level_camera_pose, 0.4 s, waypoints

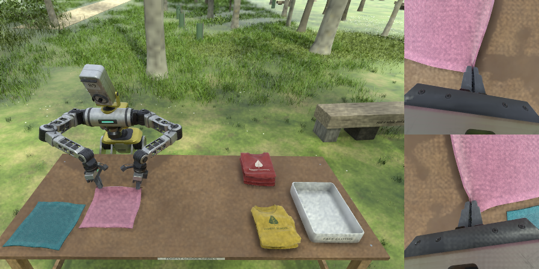R -544 1011 1012, 17 98 -4, 1 -5 -100, 3. L -335 1015 1015, -17 98 -4, -2 4 100, 3. Base. Camera 1803, 1 54 84, 100 -2 0
R364753503517598496501495400003 L416754504483598496498504600003 B500500500

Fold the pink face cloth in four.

R364747520517599500501500400006 L416748521483598500499499600000
